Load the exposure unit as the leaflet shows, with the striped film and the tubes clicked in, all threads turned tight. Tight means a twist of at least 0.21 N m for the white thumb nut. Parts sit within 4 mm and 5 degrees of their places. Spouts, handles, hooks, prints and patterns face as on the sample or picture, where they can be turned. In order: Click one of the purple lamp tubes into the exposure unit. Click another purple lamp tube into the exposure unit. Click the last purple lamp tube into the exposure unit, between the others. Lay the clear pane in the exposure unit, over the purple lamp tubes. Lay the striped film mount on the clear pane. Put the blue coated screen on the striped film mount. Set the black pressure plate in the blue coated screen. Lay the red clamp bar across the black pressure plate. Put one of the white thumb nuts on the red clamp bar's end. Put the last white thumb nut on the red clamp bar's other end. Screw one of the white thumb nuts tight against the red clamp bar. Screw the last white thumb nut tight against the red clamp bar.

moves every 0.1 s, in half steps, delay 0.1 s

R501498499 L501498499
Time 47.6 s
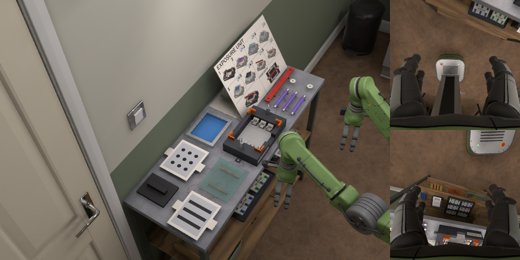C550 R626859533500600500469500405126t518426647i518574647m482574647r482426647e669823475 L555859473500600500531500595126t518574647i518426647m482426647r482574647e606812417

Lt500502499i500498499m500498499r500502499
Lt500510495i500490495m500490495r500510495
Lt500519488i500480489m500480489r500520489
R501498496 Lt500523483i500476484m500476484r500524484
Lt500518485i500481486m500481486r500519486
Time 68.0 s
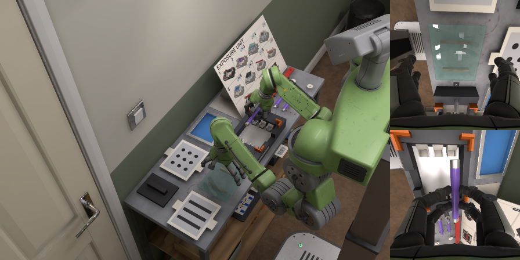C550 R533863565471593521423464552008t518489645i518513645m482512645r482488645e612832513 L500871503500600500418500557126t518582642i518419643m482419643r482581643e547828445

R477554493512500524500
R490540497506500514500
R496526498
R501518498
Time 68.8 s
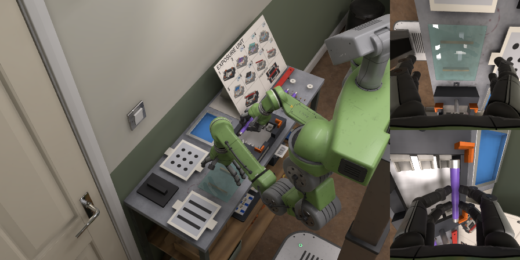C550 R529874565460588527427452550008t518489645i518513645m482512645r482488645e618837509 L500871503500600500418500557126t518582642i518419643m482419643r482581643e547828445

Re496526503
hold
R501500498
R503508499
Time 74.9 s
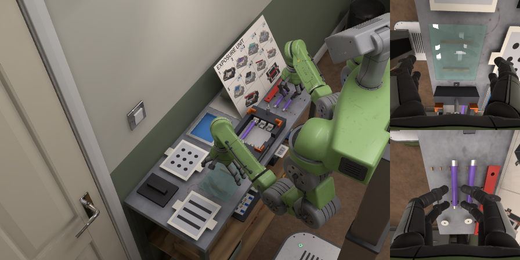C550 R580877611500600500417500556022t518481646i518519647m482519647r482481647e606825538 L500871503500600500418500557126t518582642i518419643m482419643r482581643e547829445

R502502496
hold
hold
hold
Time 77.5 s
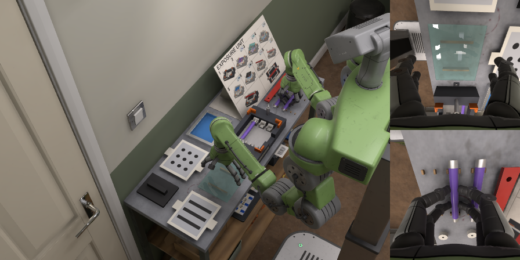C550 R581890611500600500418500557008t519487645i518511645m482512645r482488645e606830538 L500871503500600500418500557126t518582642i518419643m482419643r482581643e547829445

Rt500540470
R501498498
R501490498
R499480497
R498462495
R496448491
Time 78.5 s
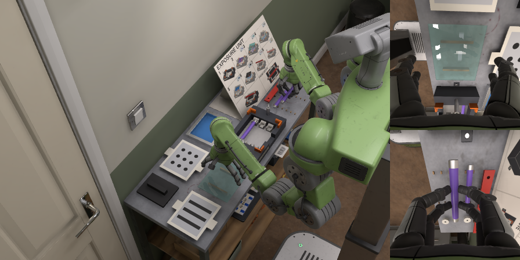C550 R576869607501600500418501557008t519487645i518512645m482512645r482488645e605823537 L500871503500600500418500557126t518582642i518419643m482419643r482581643e547829445

R447422446495500493500
R439436435495500493500
R435454425493500492500
R436468418493500492500
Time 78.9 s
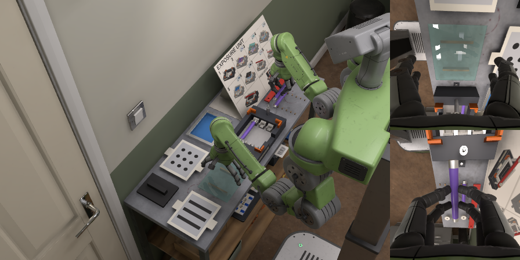C550 R564856594507600497418507557008t519487645i518512645m482512645r482488645e601814534 L500871503500600500418500557126t518582642i518419643m482419643r482581643e547829445

R437482412493500492500
R441496408493500492500
R447512406491500491500
R453526407493500492500
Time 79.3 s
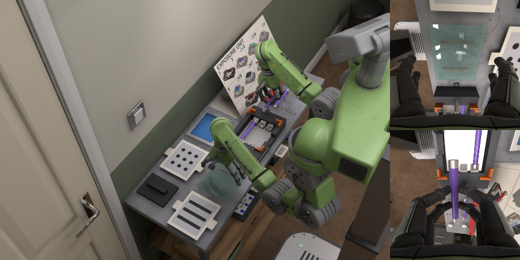C550 R553854578512599493419514556008t519487645i518512645m482512645r482488645e598811529 L500871503500600500418500557126t518582642i518419643m482419643r482581643e547829445

R460540410493500492500
R467552418494500495500
R478556437496500496500e497530483
R488554458496500498500e501524489
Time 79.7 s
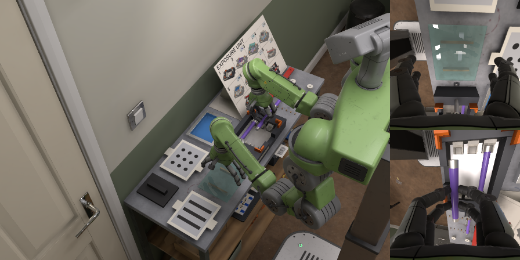C550 R545863560518598489420521556008t519487645i518512645m482512645r482488645e596813524 L500871503500600500418500557126t518582642i518419643m482419643r482581643e547829445

R494544477e501516494
R497530487e502514496
R501518494e501508498
R502512496500500500500e500502500
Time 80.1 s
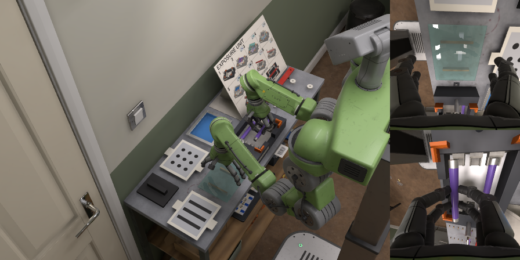C550 R543872555519597488420522555008t519487645i518512645m482512645r482488645e597817522 L500871503500600500418500557126t518582642i518419643m482419643r482581643e547829445

R503506499e499498502
R500504500e499500502
Re499500502
hold
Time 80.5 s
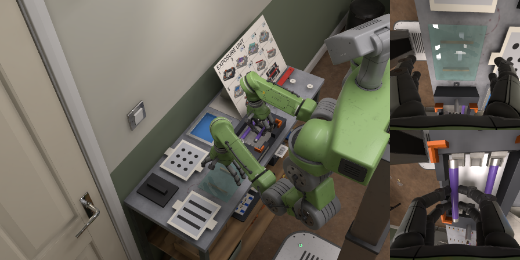C550 R543874555519597488420523555008t519487645i518512645m482512645r482488645e597817522 L500871503500600500418500557126t518582642i518419643m482419643r482581643e547829445

hold
hold
R503506499
R501516498499500502500
R501528498
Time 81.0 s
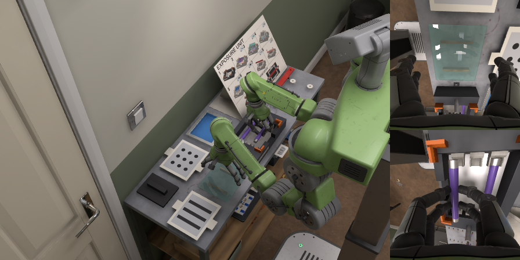C550 R543875555519597487420522555008t519487645i518512645m482512645r482488645e597818522 L500871503500600500418500557126t518582642i518419643m482419643r482581643e547829445

R500536500
R503534499
R501526498
R501520498
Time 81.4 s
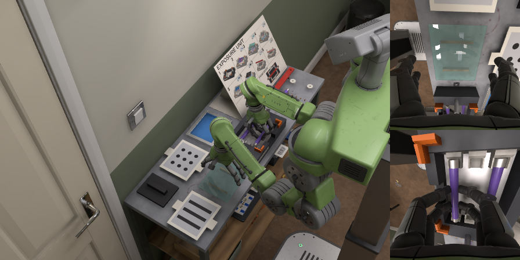C550 R543882556518597487420523555008t519487645i518512645m482512645r482488645e597822522 L500871503500600500418500557126t518582642i518419643m482419643r482581643e547829445

R501516498
R503518499
R503520499
R504524497m500449454r500553451
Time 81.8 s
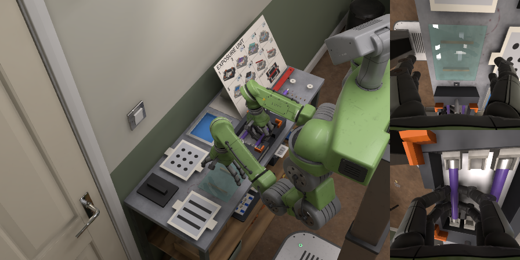C550 R543885555518598487420522555008t519487645i518511645m482511645r482487645e597824522 L500871503500600500418500557126t518582642i518419643m482419643r482581643e547829445

R504532497m500449452
R505538498
R506540496
Ri500450454m500450455
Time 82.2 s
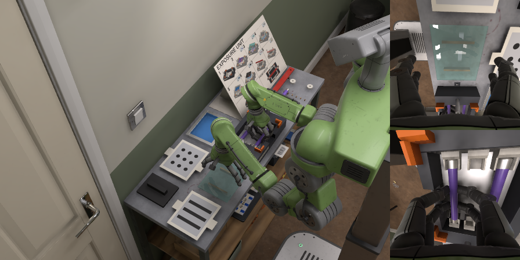C550 R543886556517598488420521556008t519485644i518509643m482510643r482486645e597825522 L501871502499600500418499557126t518582642i518419643m482419643r482581643e547829445

R506534496
R506526496
R505516498
R504506497
R504498497
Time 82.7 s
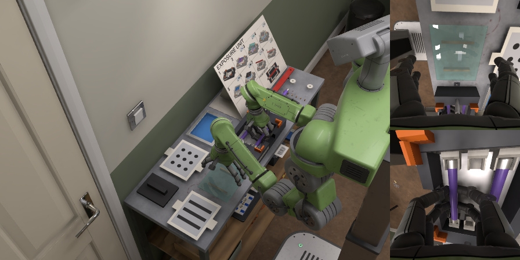C550 R543885556518598487420522556008t519485644i518510643m482510643r482486645e597824522 L500871503500600500418500557126t518582642i518419643m482419643r482581643e547829445

R503494499
R503492499
R501490498t500541471i500450453m500450453r500553452
R501488498
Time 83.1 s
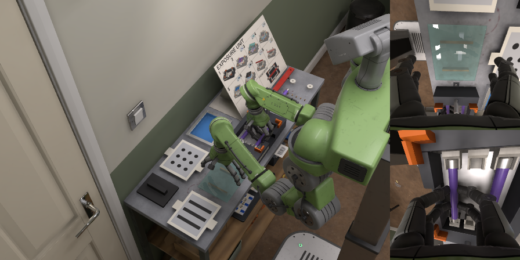C550 R543885556519597487420523555008t519486644i518510644m482511644r482486645e597824522 L500871503500600500418500557126t518582642i518419643m482419643r482581643e547829445

hold
hold
Rt500532480i500457467m500457467r500545468
Rt500512495i500482492m500482492r500518492
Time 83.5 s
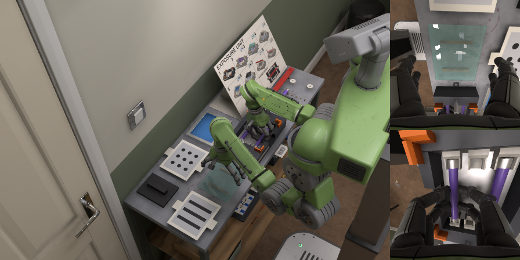C550 R543885556519597487420523555008t519487644i518511645m482511644r482487645e597824522 L500871503500600500418500557126t518582642i518419643m482419643r482581643e547829445

R501488498t500499500i500499500m500499500r500500501
R500480500t500499500i500501500m500501500r500499500
R499468502t500499500
R502454505500500500500r500499499
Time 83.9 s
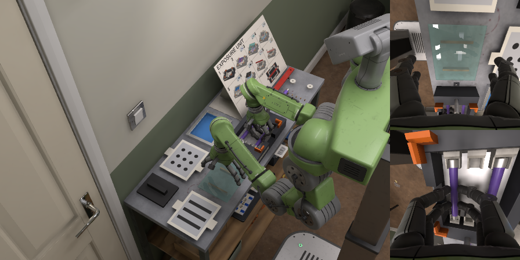C550 R543882556518598488420522555010t519486644i518512645m482512645r482486646e597823522 L500871503500600500418500557126t518582642i518419643m482419643r482581643e547829445

R504438515502500501500t500498501i500505501m500505501r500497501
R506424537503500504500t500498501i500506501m500506501r500497501
R510418556505500507500t500497501r500497501
R519428574508500511500t500498501m500503501e501456521 Le499502502
